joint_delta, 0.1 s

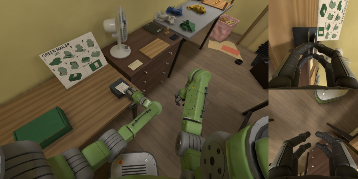R joints 21 -21 64 68 125 142 24, 434 -333 130, 0 0 -100, 18 98 0, 12, tips 19 -15 146, 18 14 146, -18 14 147, -18 -14 146. L joints -49 8 30 41 77 102 69, 554 13 105, 72 60 -34, 26 22 94, 0, tips 18 7 145, 18 -3 146, -18 -5 145, -18 5 146. Torso joints 763. Base. Camera 103 -6 817, 55 -3 -84, -6 -100 0

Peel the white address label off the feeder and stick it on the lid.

R500500500500500500500501t500500500i500500500m500500500r500500500 L491473539527488532451501t500477486i500535475m500533477r500464474 B500500500
